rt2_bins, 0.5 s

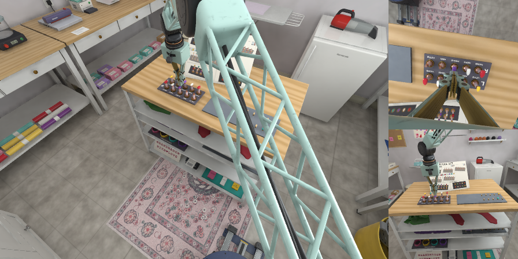R 747 763 91, 10 0 -99, 0 100 0, 0. Camera 43 248 778, 52 31 -80, 51 -86 0

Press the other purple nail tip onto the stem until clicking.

0 128 128 123 128 128 128 254
